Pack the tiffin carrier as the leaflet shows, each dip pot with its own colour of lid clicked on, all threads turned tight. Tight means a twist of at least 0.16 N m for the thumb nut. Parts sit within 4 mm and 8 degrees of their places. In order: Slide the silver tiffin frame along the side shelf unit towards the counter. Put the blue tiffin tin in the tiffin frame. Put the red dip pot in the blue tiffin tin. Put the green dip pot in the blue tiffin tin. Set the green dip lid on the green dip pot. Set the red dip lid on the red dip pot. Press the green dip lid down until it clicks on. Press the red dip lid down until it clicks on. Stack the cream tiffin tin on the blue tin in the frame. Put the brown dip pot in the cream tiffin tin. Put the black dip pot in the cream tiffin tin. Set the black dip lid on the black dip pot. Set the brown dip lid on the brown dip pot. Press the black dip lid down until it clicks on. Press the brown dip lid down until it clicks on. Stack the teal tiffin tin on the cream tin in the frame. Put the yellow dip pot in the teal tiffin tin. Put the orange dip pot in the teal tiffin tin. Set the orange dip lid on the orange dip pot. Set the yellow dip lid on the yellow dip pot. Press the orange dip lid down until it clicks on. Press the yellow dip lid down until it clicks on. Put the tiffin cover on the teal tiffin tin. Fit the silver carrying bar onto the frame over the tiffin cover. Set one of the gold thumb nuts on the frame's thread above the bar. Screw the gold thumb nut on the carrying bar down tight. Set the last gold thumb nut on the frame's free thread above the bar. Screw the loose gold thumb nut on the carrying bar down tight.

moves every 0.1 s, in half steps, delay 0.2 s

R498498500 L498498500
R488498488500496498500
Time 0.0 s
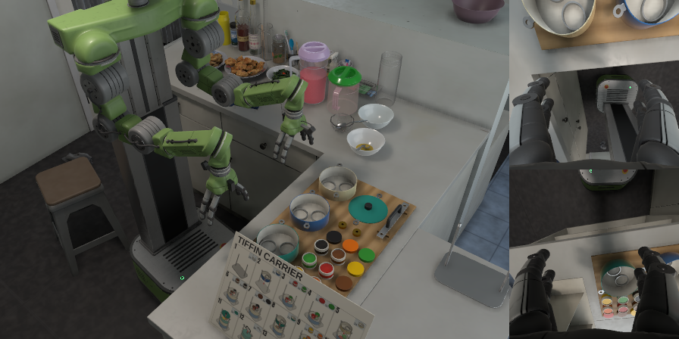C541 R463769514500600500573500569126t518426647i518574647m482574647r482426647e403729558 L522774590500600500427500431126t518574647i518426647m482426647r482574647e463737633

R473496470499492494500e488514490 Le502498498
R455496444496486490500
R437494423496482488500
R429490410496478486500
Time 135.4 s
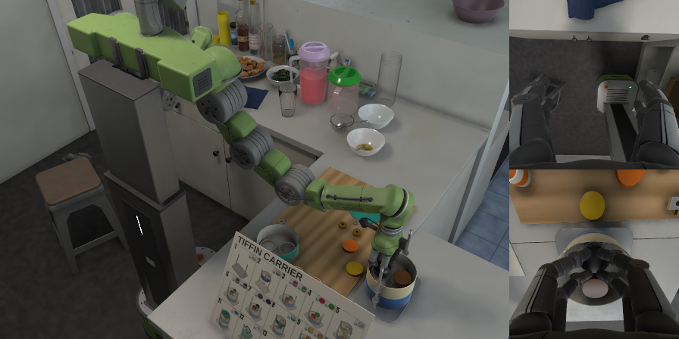C541 R579785467501600499564500576007t519489645i518511645m482511645r482489645e517744509 L437774691500600500577500436126t518574647i518426647m482426647r482574647e402738628

Rt499495502i500505502m500506502r500494502
Rt499494502
R496522501i500506503m500507503r500493503
R496504501t499493503i500507503m500508503
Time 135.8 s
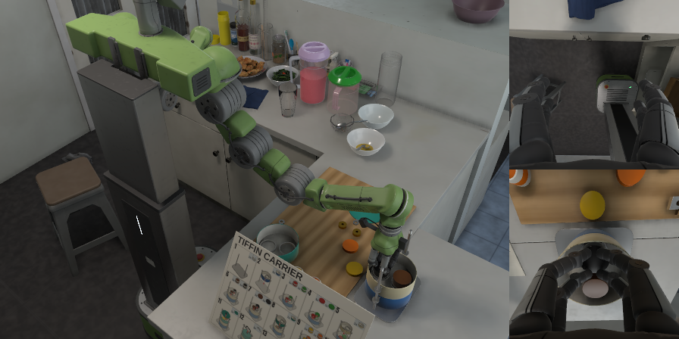C541 R579785467501600499564500576007t519489645i518511645m482511645r482489645e517744509 L437775691500600500577500436126t518574647i518426647m482426647r482574647e402738628

R500484498r500492503
R512478488t500494502i500507503m500507502r500493502
R526476476t500499500i500501500m500501500r500498500
R537486466t501503499i500497499m500497499r500503499
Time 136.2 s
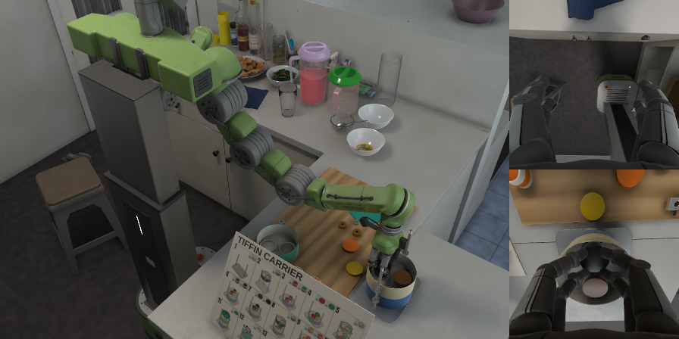C541 R580783466500600500564500576020t518482648i518517648m482518648r482482648e518742508 L438774691500600500577500436126t518574647i518426647m482426647r482574647e402738628

R544492461m500496499
R539502465t500503499i500497499
R528510475t500502499m500498499r500502499
R512520488
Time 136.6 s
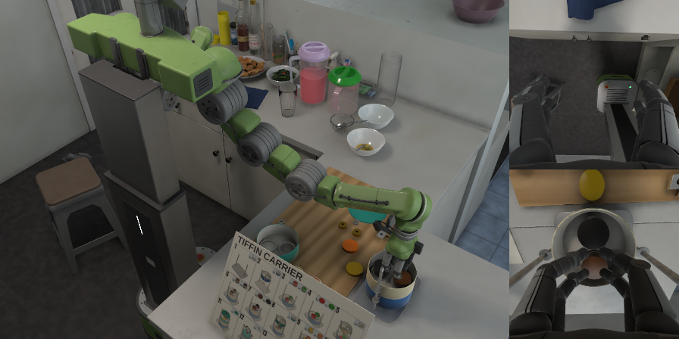C541 R588782459500600500564500577014t519485647i518515647m482515647r482485647e526731503 L438774691500600500577500436126t518574647i518426647m482426647r482574647e402738628

R503522495
R498524500
R496528501
R496528501
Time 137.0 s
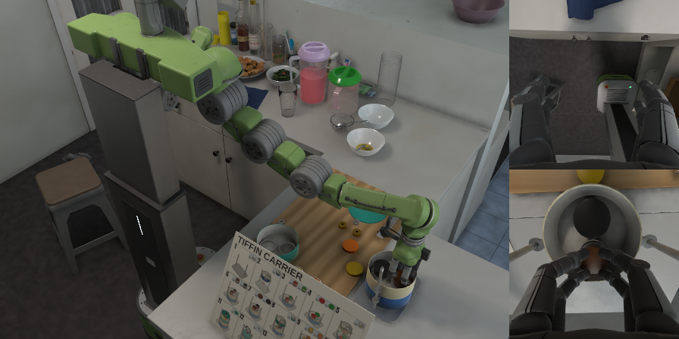C541 R591785458501600500564500576012t518486646i518514646m482514646r482486646e527728501 L437774691500600500577500436126t518574647i518426647m482426647r482574647e402738628

R496528499
Rt500502499i500497499m500497499r500503499
Rt500505498i500492497m500492497r500508497
R496522501t500506499i500490497m500490497r500510497
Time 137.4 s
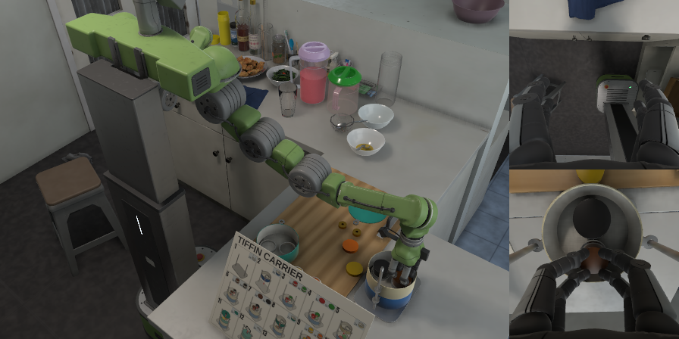C541 R591785458501600499564500576012t519486646i518514646m482514646r482486646e528728501 L437775691500600500577500436126t518574647i518426647m482426647r482574647e402738628

R496498501t500488505i500509504m500510504r500490504
R500466500t500454506i500549505m500550505r500450505
R502430488t500432498i500571498m500570498r500430498
R500400474500496500500t500444492i500562492m500562492r500438492
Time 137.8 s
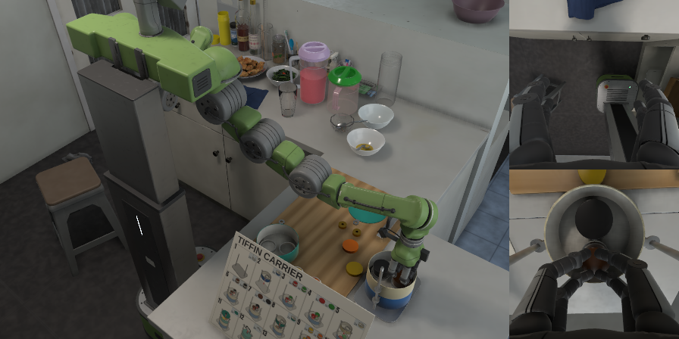C541 R591783457500600500564500577031t519474650i518521649m482522649r482478649e527728501 L438774691500600500577500436126t518574647i518426647m482426647r482574647e402738628

R494384461500490500500t500467489i500538489m500546486r500454486
R482384460500486500500t500489495m500519492r500481492
R461400482500486500500t500494497m500506497r500494497
R442424507500488500500
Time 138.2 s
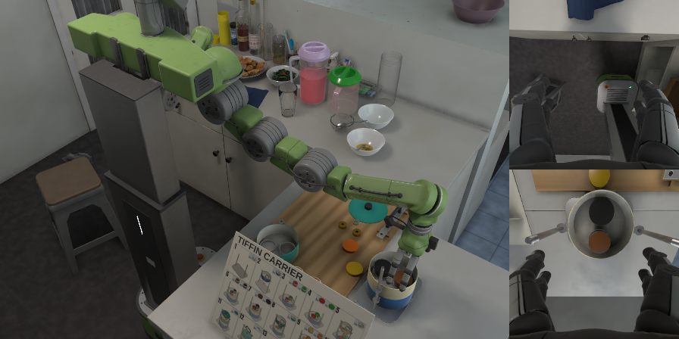C541 R591765452500600500561500579126t519418642i518581642m482583641r482418641e529719498 L438774691500600500577500436126t518574647i518426647m482426647r482574647e402738628

R436458529502496500500
R435484537502506502500t500499499
R431500539503512504500t500501500
R422516545501512504500
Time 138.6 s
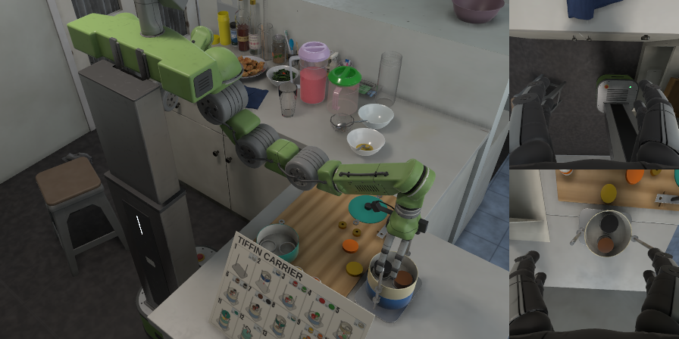C541 R580751453502600499556499583126t519414640i518584640m482585640r482415640e524717498 L438774691500600500577500436126t518574647i518426647m482426647r482574647e402738628

R409536553502512502500
R402556558502512502500
R402566560503510504500
R402570560503506504500
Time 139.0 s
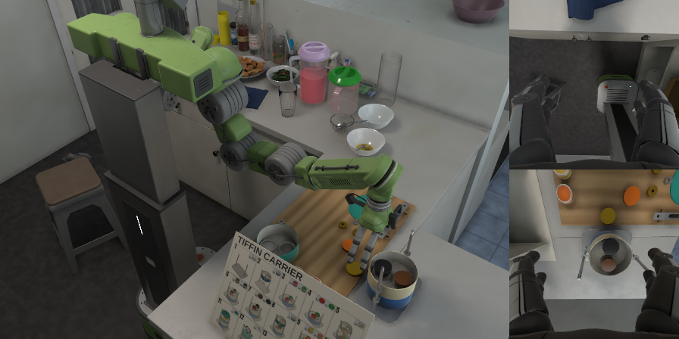C541 R562757464502600499564499577126t519415640i518584640m482585640r482415640e506724511 L438774691500600500577500436126t518574647i518426647m482426647r482574647e402738628

R402566560503504504500
R400560560e410536573
R399556563503502504500e409530577
R397554565502504502500e411536577
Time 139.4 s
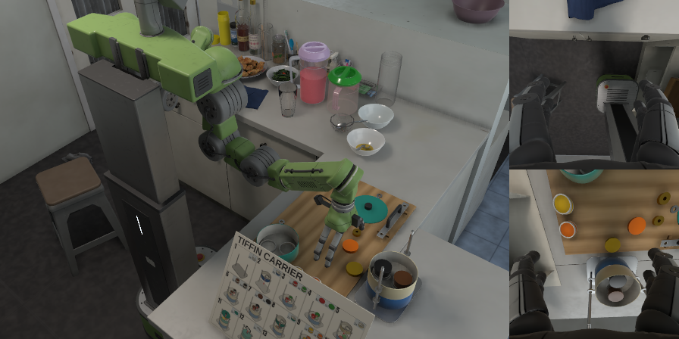C541 R542770476501600499566500575126t519415640i518584640m482585640r482415640e488736525 L438774691500600500577500436126t518574647i518426647m482426647r482574647e402738628

R395554565
R404548560
R417542552503502504500
R437532538
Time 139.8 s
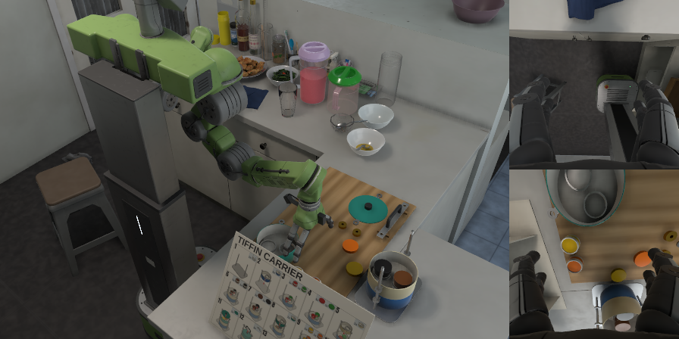C541 R524779488502600499568499574126t519415640i518584640m482585640r482415640e474742537 L438774691500600500577500436126t518574647i518426647m482426647r482574647e402738628

R459520525
R478512512
hold
R498502500
